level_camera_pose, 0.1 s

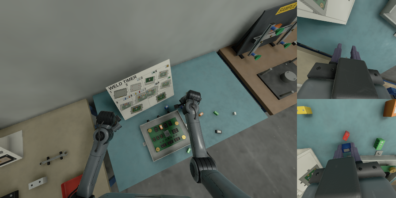R 255 841 259, 0 100 0, 55 0 -84, 27. L -203 778 121, 0 100 0, 65 0 -76, 32. Base. Camera 1714, 0 93 36, 100 0 0
R564710315500600500555500416027 L449694280500600500565500424032 B500500500

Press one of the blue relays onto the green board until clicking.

R564710315500600500555500416016
